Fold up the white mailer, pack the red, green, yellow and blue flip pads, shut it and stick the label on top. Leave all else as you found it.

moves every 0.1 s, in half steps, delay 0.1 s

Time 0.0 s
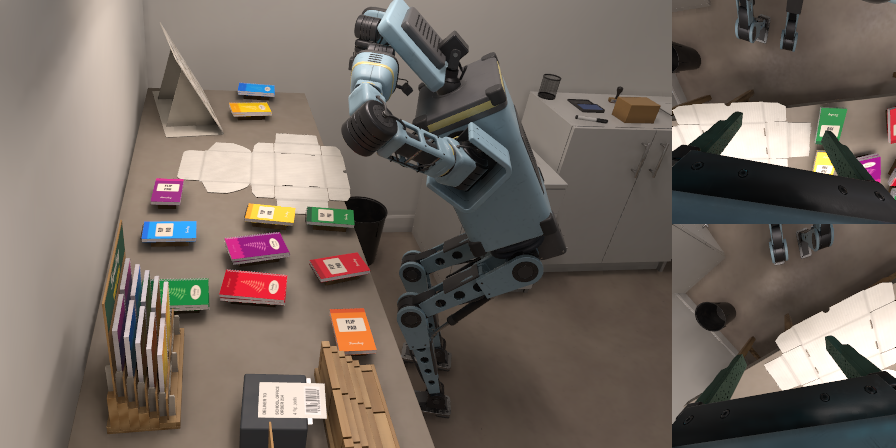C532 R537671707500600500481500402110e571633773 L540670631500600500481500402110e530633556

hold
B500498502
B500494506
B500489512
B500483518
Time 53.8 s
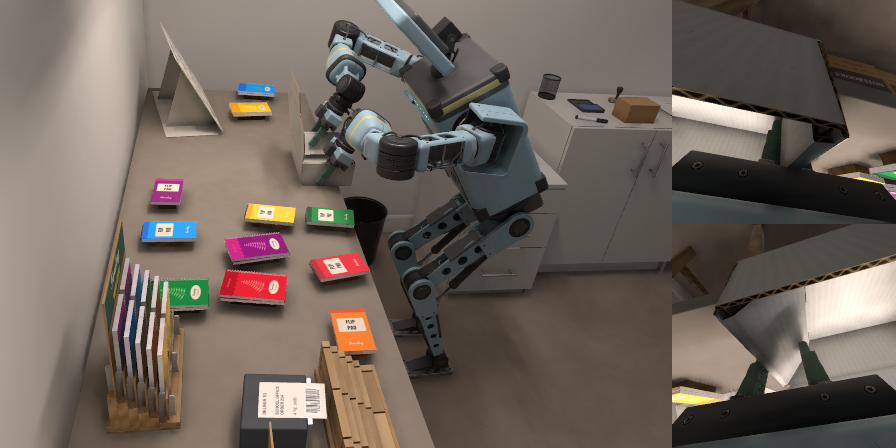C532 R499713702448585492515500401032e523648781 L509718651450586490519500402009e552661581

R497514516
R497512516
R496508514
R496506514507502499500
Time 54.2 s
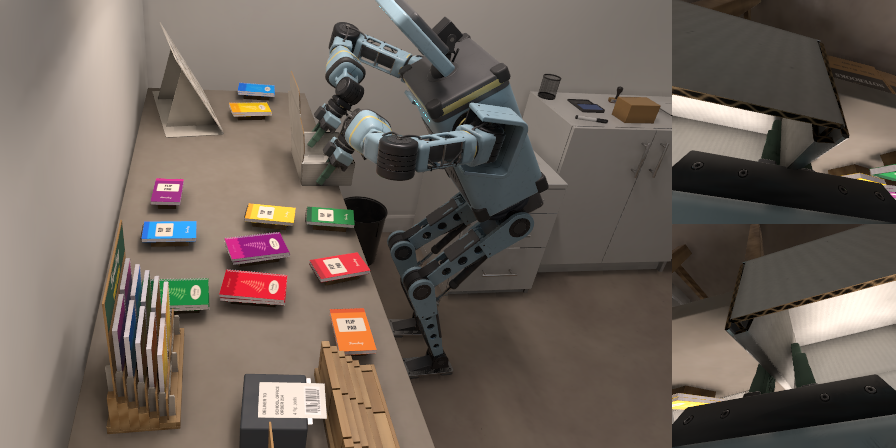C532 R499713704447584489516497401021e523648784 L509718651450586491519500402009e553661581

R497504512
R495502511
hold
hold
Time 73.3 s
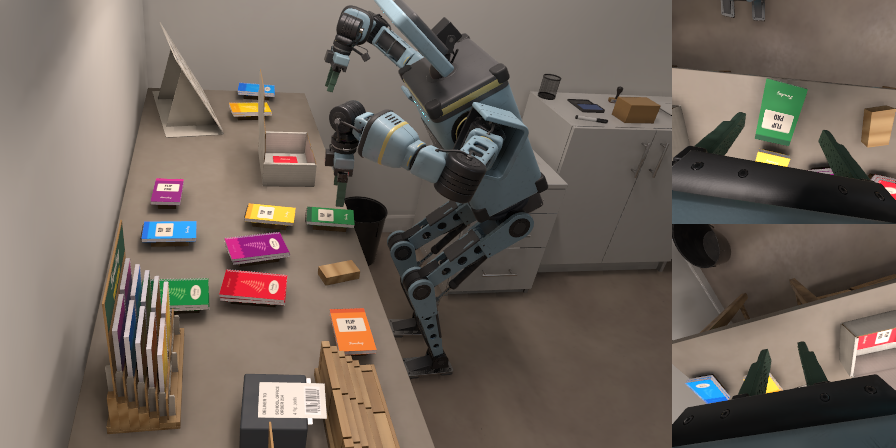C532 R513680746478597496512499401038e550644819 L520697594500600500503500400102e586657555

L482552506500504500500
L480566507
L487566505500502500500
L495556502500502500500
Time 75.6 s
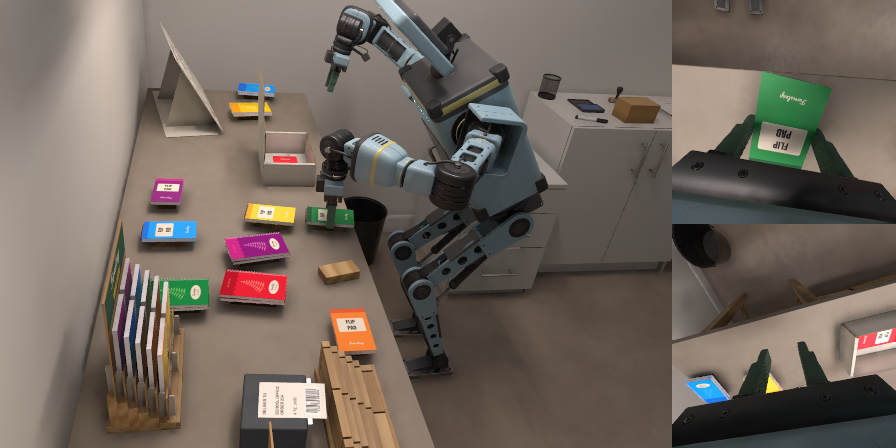C532 R513680746478597496512499401038e550644819 L516716595500600500500500400075e583663556

L497432501
L496410505500502500500
L492410525500512500500
L482426551500526500500e458464528
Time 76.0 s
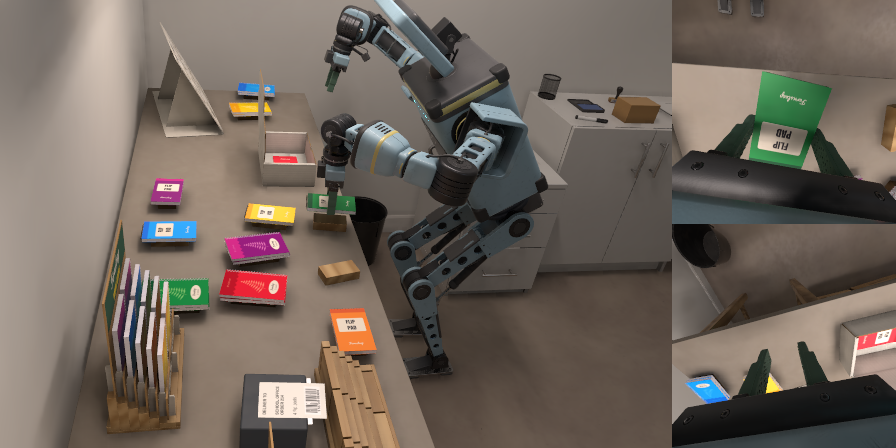C532 R513680746478597496512499401038e550644819 L516703596500600500500500400075e583659556

L470458585500544500500e436470542
L461482612500558500500e422478556
L457498625500564500500e414486568
L456500629500566500500
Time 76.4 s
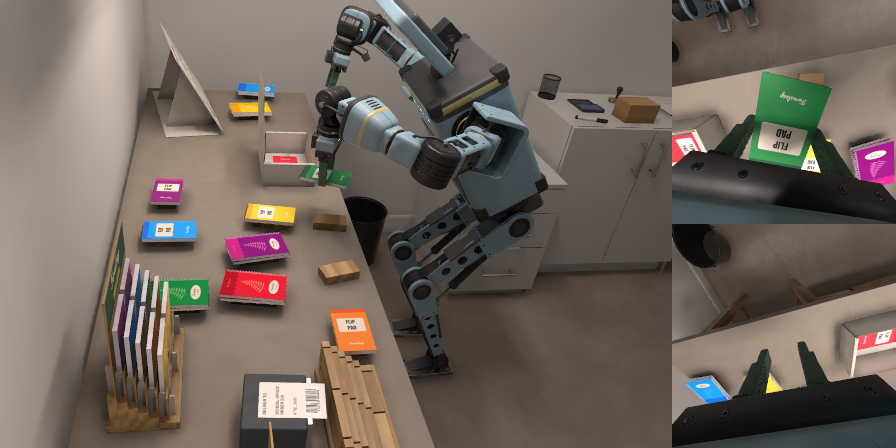C532 R513680746478597496512499401038e550644819 L510692616500600500464500407075e565652569

L456502627500566500500
L456500627502564501500
L456500627502564501500e431492601
L456500627499566502500e438490608
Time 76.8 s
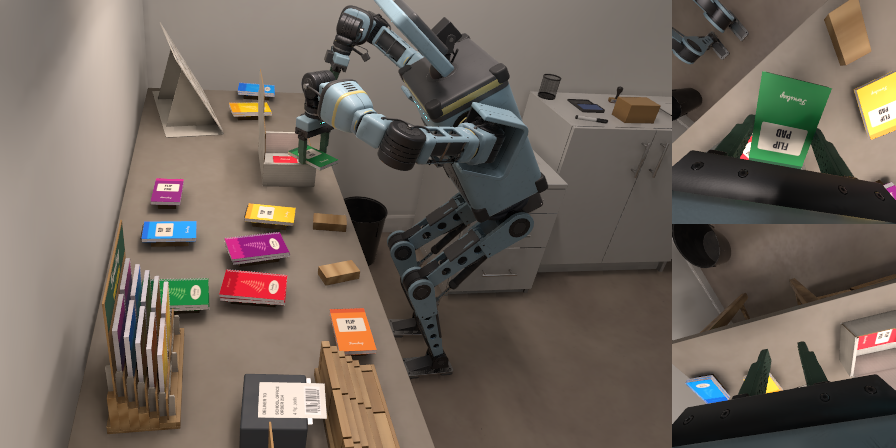C532 R513680746478597496512499401038e550644819 L502692640501600500428500430075e552652583

L458500623499564502500e449496609
L461502616502560501500e459502606
L468504589502546501500e471502588
L480504557499530502500e483502560
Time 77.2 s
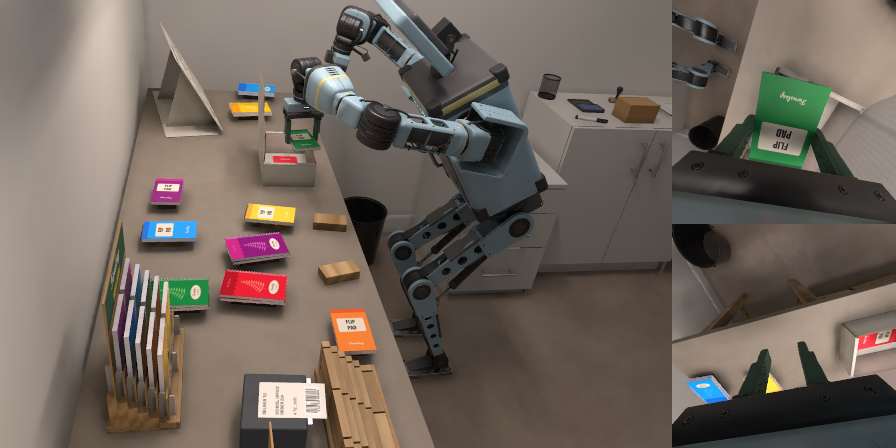C532 R513680746478597496512499401038e550644819 L493693667501600500404501471075e541651607

L489502526499514502500e494500528
hold
L498500499502500501500
hold
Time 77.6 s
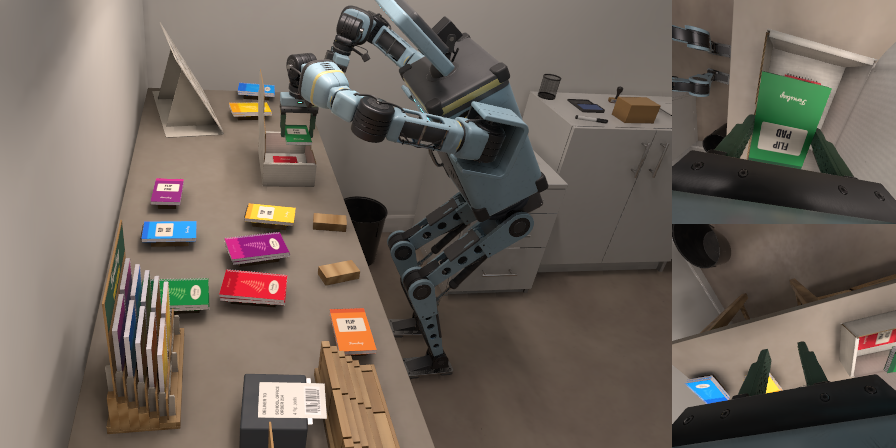C532 R513680746478597496512499401038e550644819 L490693675500600500401500485075e539651615

L498502499
L488512497
L477526497
L473554497
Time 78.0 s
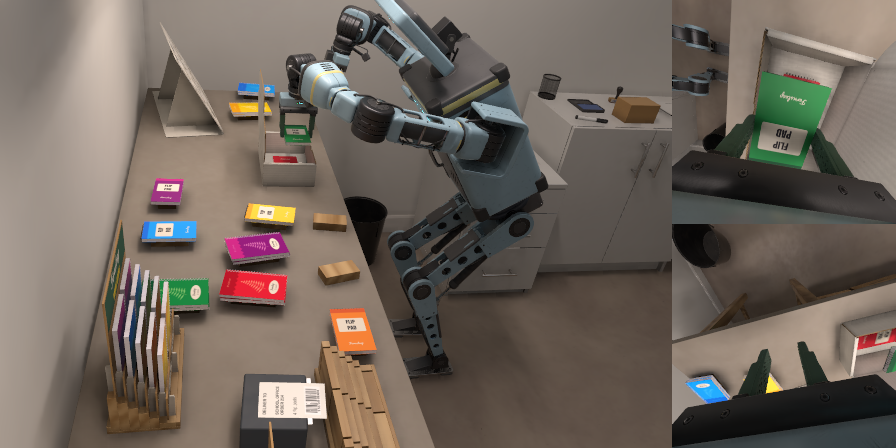C532 R513680746478597496512499401038e550644819 L489695674500600500401500485075e538653616

L476578496
L486586496
L496578498500502500500e496534498
L500558500
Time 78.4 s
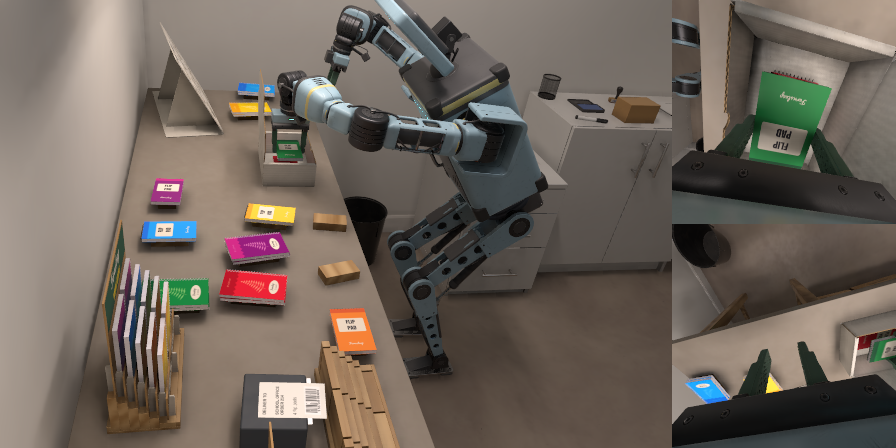C532 R513680746478597496512499401038e550644819 L485709674500600500401500485075e537660617

L500534500500500500513
L500514500
hold
hold
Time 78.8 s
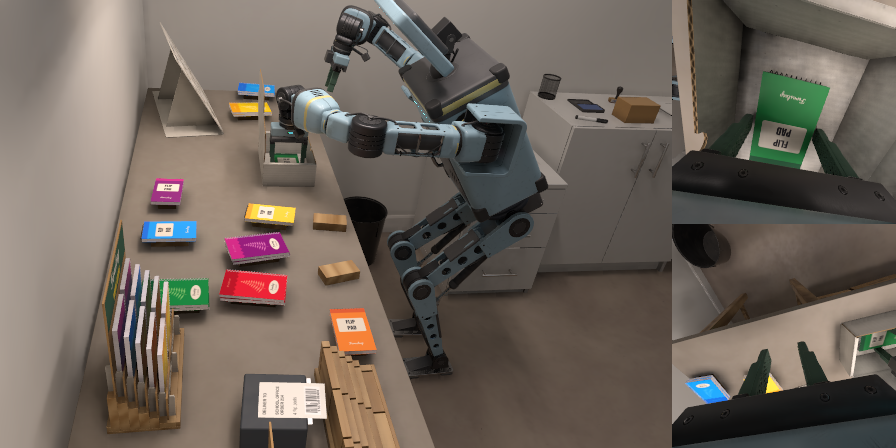C532 R513680746478597496512499401038e550644819 L484718674500600500401500485088e537664617

hold
L500500500
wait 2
L500482500
L500460500
L503432499
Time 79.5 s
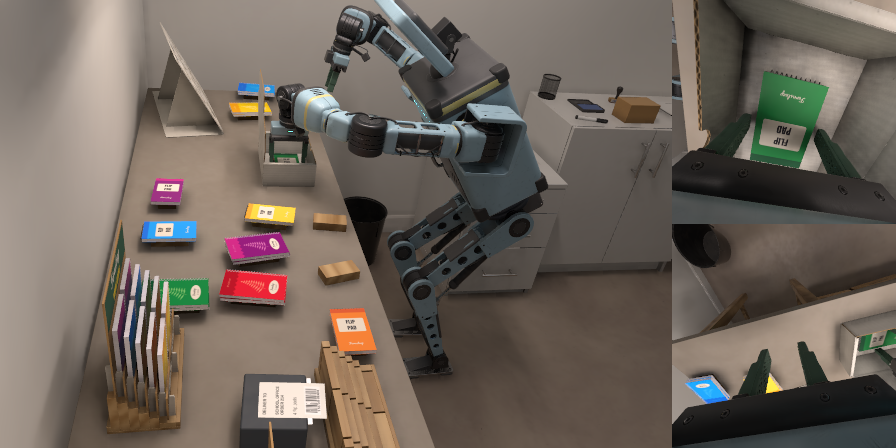C532 R513680746478597496512499401038e550644819 L484714674500600500401500485088e537662617

L510416498
L523412488500496500500
Re500500500 L538422473500492500514e516454457
L540444443501480503500
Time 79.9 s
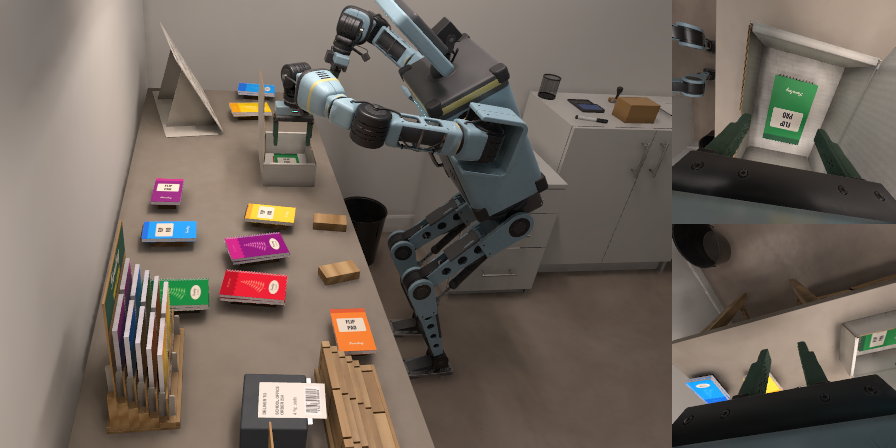C532 R513680746478597496512499401038e550644819 L488698672500600500401500483088e538656615

L536468415503466503500
L531488393506456502500
L526498383505452504500e554504390
L524502378505450504500e559504397
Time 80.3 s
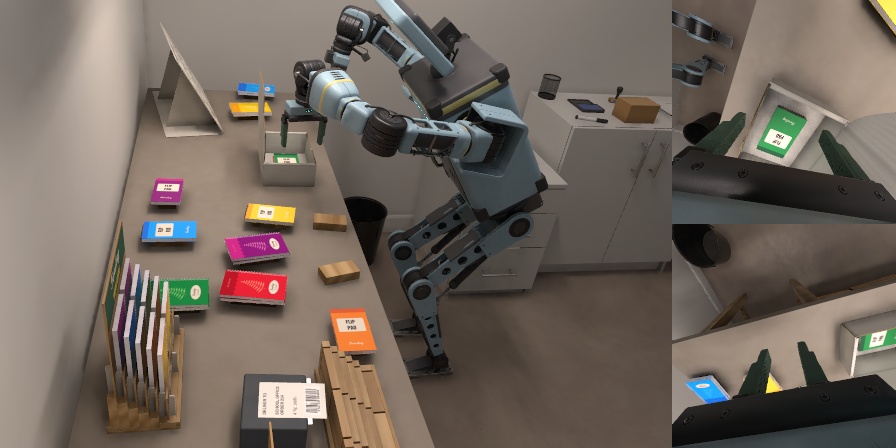C532 R513680746478597496512499401038e550644819 L495691653496600502409498458102e545652596

L523500379505448504500e564504406
L523500379505448504500
L521502381505450504500
L506502385505450504500
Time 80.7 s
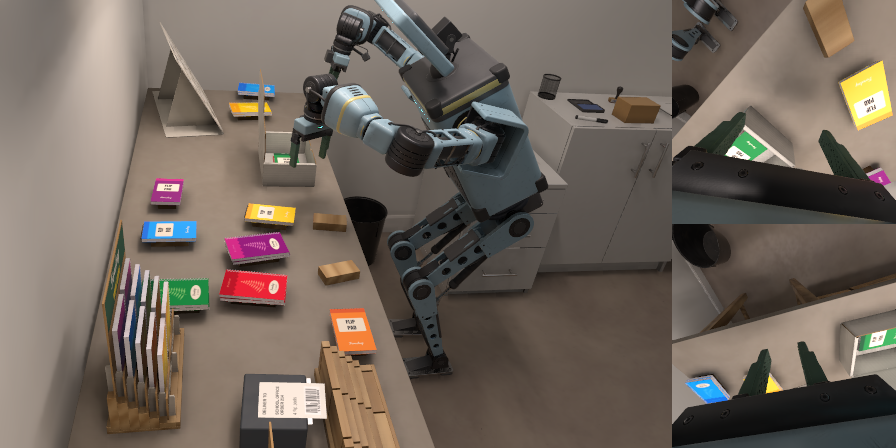C532 R513680746478597496512499401038e550644819 L500692624491599504435497424102e562654571

L484500391505448504500
L452500399505448504500e520500485
L428502408504448506500
L420506418502452505500
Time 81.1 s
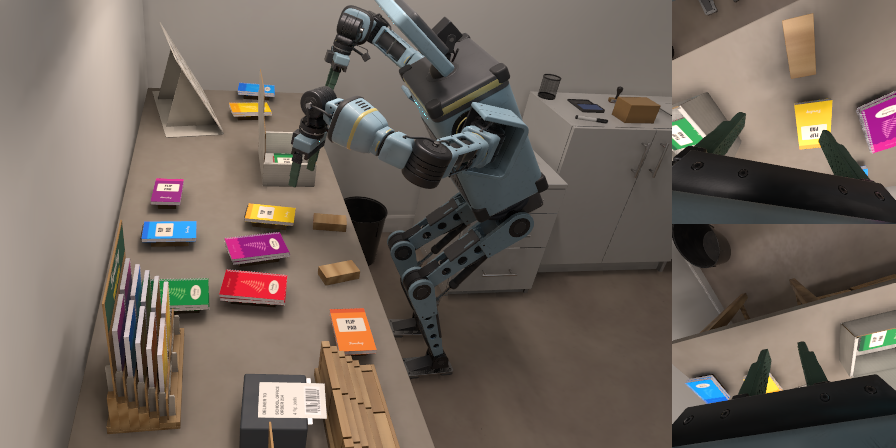C532 R513680746478597496512499401038e550644819 L491692602486599504469499405102e567655567

L426514429502458505500
L445520450500470504500
L471524472499484502500
L487516490499494502500
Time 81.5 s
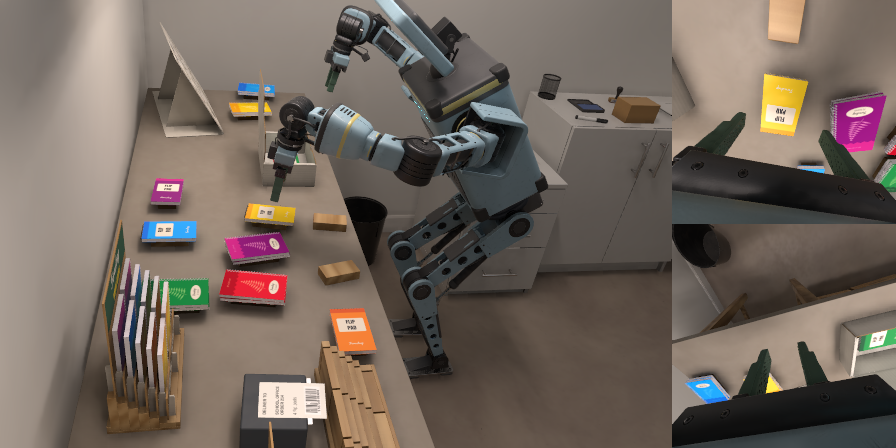C532 R513680746478597496512499401038e550644819 L480695591484599502492500400102e563656570

hold
L499500502
hold
L499502502
L496514505
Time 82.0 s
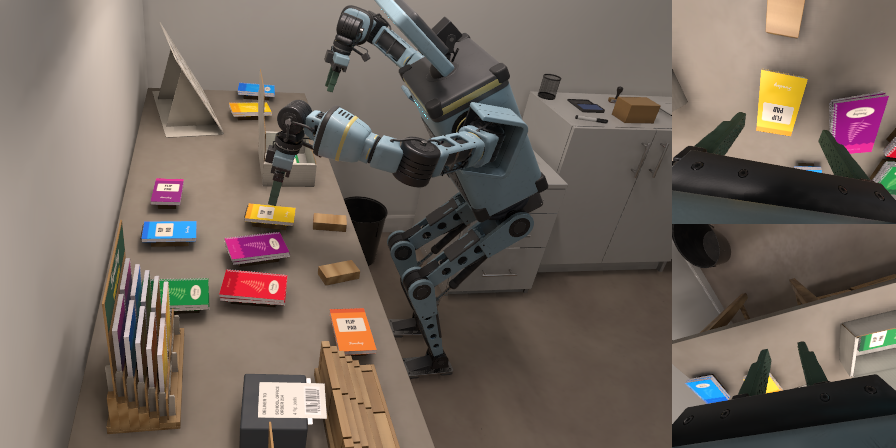C532 R513680746478597496512499401038e550644819 L479696590483598501493500400102e563657570

L494530508500498500500
L491548511500496500500e494512504
L490560513500496500500
L493560510
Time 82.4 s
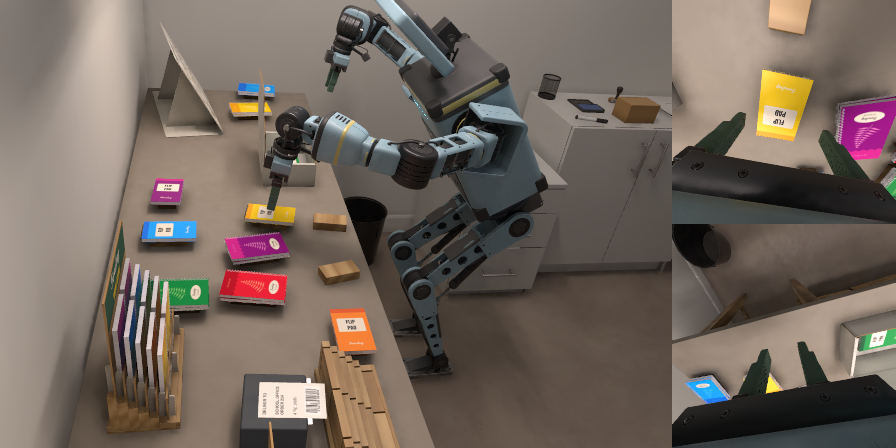C532 R513680746478597496512499401038e550644819 L478702592483599501494500400102e562659571

L498554506
L497538501
L500524500
L500510500
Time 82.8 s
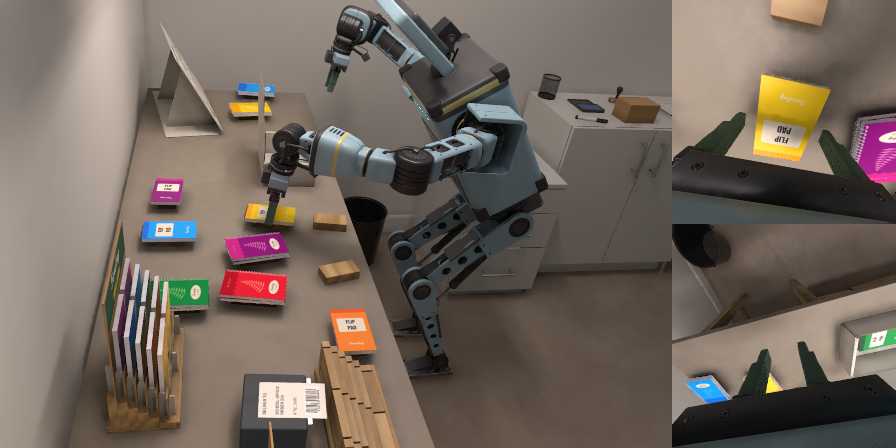C532 R513680746478597496512499401038e550644819 L477714593483599501495500400102e561664571

hold
hold
L500500500500498500466
hold
